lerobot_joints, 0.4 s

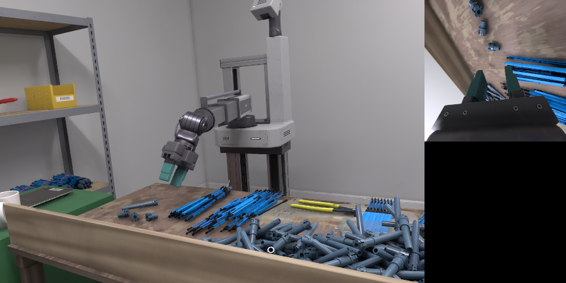R joints -14 172 164 -20 -61 -56, 866 146 108, 55 -17 -82, -79 20 -57, 37. Torso joints 508. Base. Camera 1680 775 378, -85 -50 -16, -49 87 -8
{"j1.pos": -13.9, "j2.pos": 172.3, "j3.pos": 164.4, "j4.pos": -19.9, "j5.pos": -60.6, "j6.pos": -56.0, "grip.pos": 39, "t1.pos": 507.6, "forward.pos": 0.0, "left.pos": 0.0, "turn_left.pos": 0.0}

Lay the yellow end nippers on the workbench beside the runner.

{"j1.pos": -17.3, "j2.pos": 172.3, "j3.pos": 164.6, "j4.pos": -12.6, "j5.pos": -57.0, "j6.pos": -27.1, "grip.pos": 39, "t1.pos": 507.4, "forward.pos": 0.0, "left.pos": 0.1, "turn_left.pos": 0.0}
